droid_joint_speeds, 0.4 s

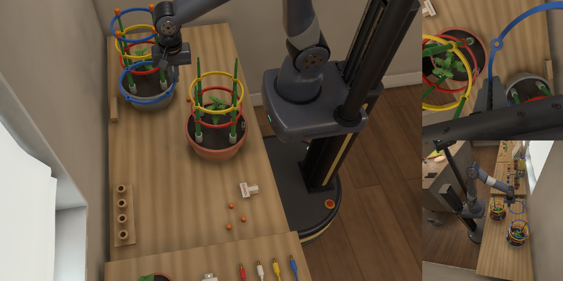R joints 2 25 92 0 62 90, 477 -13 353, 1 0 -100, 100 -3 1, 5. Torso joints 582. Base. Camera 493 815 1213, -9 -55 -83, -99 17 -1

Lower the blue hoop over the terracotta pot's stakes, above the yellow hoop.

[-0.04, -0.59, 0.12, 0.00, 0.47, 0.30, 1.00, 0.000, 0.000, 0.000, 0.000]
